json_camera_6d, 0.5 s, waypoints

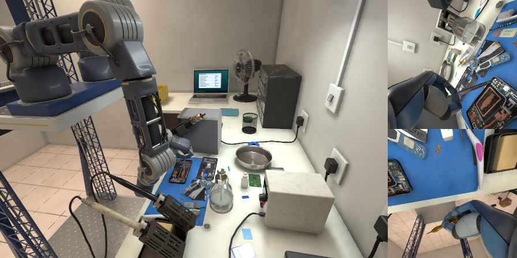R -180 187 666, -42 -3 91, -16 99 -4, 0, tips 20 36 102, 20 49 106, 4 40 103, -9 32 50. L -32 115 745, 21 68 71, -98 10 19, 0, tips 14 -30 91, 16 -43 92, 6 -37 60, -8 -34 53. Camera 516, -6 -89 -45
{"right": {"position": [-0.180, 0.187, 0.666], "rotation": [0.893, 0.159, 0.421, -0.156, 0.987, -0.040], "gripper": 0.000, "thumb": [0.020, 0.036, 0.102], "index": [0.020, 0.049, 0.106], "middle": [0.004, 0.040, 0.103], "ring": [-0.009, 0.032, 0.050]}, "left": {"position": [-0.032, 0.115, 0.745], "rotation": [-0.062, 0.730, -0.681, -0.976, 0.098, 0.193], "gripper": 0.000, "thumb": [0.014, -0.030, 0.091], "index": [0.016, -0.043, 0.092], "middle": [0.006, -0.037, 0.060], "ring": [-0.008, -0.034, 0.053]}}

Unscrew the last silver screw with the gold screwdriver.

{"right": {"position": [-0.180, 0.187, 0.666], "rotation": [0.894, 0.156, 0.420, -0.154, 0.987, -0.041], "gripper": 0.000, "thumb": [0.016, 0.041, 0.100], "index": [0.019, 0.041, 0.103], "middle": [0.005, 0.041, 0.103], "ring": [-0.009, 0.032, 0.050]}, "left": {"position": [-0.033, 0.117, 0.745], "rotation": [-0.062, 0.729, -0.681, -0.976, 0.098, 0.193], "gripper": 0.000, "thumb": [0.015, -0.032, 0.090], "index": [0.016, -0.040, 0.091], "middle": [0.006, -0.037, 0.060], "ring": [-0.008, -0.034, 0.053]}}
